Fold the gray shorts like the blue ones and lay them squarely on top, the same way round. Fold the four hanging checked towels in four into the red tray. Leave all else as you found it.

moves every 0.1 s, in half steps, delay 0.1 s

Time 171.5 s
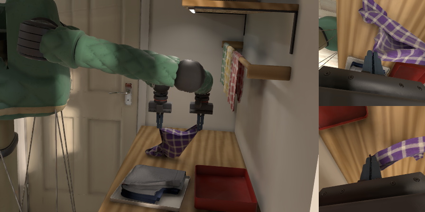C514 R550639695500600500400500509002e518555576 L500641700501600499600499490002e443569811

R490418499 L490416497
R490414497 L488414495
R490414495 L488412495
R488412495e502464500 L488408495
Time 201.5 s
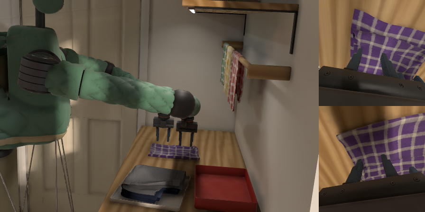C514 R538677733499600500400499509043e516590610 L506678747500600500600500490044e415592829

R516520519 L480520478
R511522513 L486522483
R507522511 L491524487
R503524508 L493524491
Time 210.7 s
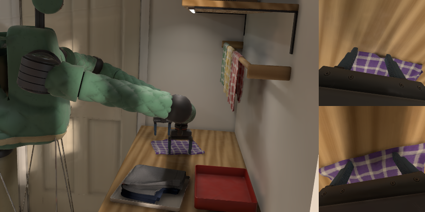C514 R530689735500600500401500489100e513596614 L507682790500600499599500511070e396587837

L498496498
L500496496
R498498498 L507494491
R498492498 L519492482
R500486496 L532490473
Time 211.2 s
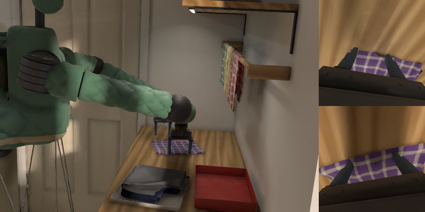C514 R530689735500600500401500489100e513596614 L508681789500600499599500511070e396587837

R500480496 L541490466502500500497
R498478496 L543490462
R498480498500500500496 L541492464500500498496
R498484498 L534494471
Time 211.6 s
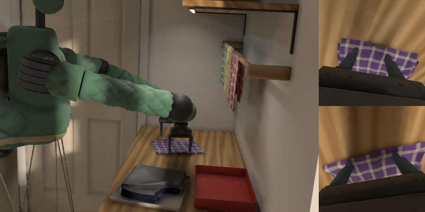C514 R530686735500600500401500489100e514595614 L516680782500600500599500511066e405589834

R498490500500500500485 L528496475500500500500e545508482
L520500480
R498496498500500500490 L519504482
R496498496 L515512487
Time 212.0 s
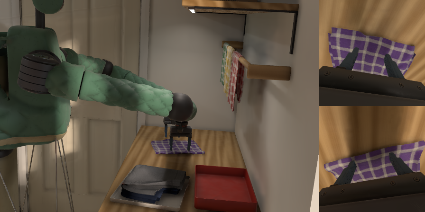C514 R530685735500600500401500489076e514594614 L522681778500600500599500511066e412590831

R496498496500500500491 L513514487
L507514489
R498500498 L503514494
R498504498 L500514496
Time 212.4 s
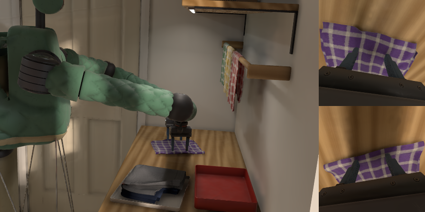C514 R530685735500600500401500489066e514594614 L525684776500600500599500511066e415592829

R498510498 L498514498
R498512498 L498514498
R498514498 L500512498
R500512498 L500510496
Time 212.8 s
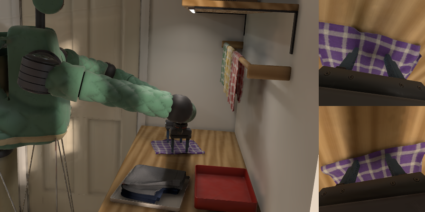C514 R530687735500600500401500489066e514596614 L525688776500600500599500511066e416594828

R500508498 L498506498
R498502498 L498502498
R498502498
hold
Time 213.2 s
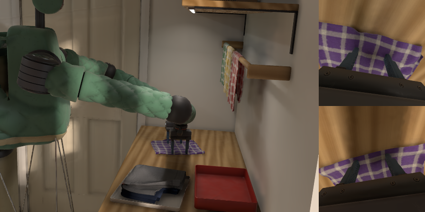C514 R530689735500600500401500489066e513597614 L525689776500600500599500511066e416594828

hold
R498502498500500500492 L498502498500500500493
hold
L498502498500500500493
hold
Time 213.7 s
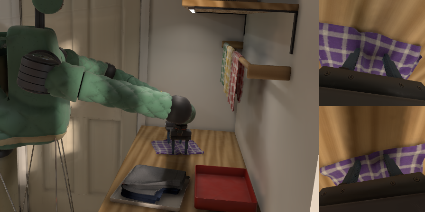C514 R530689735500600500401500489058e513597614 L525689776500600500599500511059e416595828

R500502496500500500492 L498502498500500500492
hold
hold
hold
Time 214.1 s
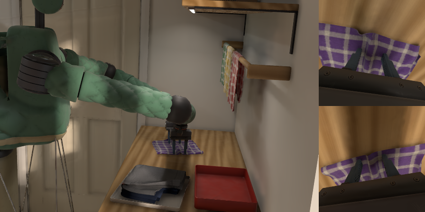C514 R530689735500600500401500489051e513597614 L525689776500600500599500511051e416595828

R498502498500500500493 L498502498500500500492
hold
hold
hold
R498500498500500500492 L498502498500500500493
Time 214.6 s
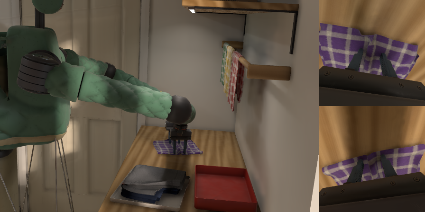C514 R530689735500600500401500489044e513597614 L525689776500600500599500511044e416595828

hold
hold
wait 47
R498500496502500500492 L498502498500500500492
hold
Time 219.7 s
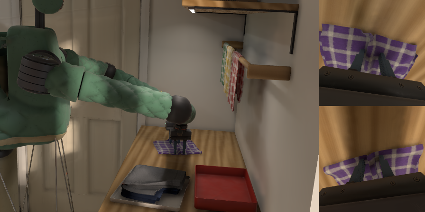C514 R530689735500600500401500489036e513597615 L525689776500600500599500511037e416595828

R500500498500500500500
hold
R498500498500500500493 L498502498500500500492
hold
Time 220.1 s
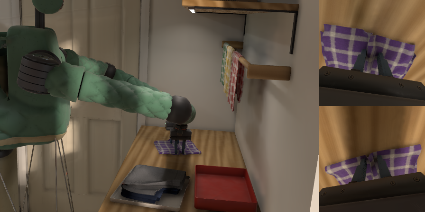C514 R530689735500600500401500489021e513597614 L525689776500600500599500511022e416595828

hold
hold
R500500498500500500492 L496500498500500500492
hold
L498502498
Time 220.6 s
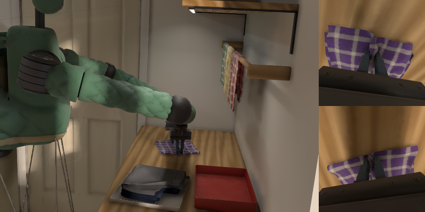C514 R530689735500600500401500489014e513597614 L525689776500600500599500511014e416595828

hold
R498500496500500498493 L498500498500500500493
R498500496500500498493 L498500498500500500493
R500502496500500500500 L498502498500500500494
L498500498500500500494
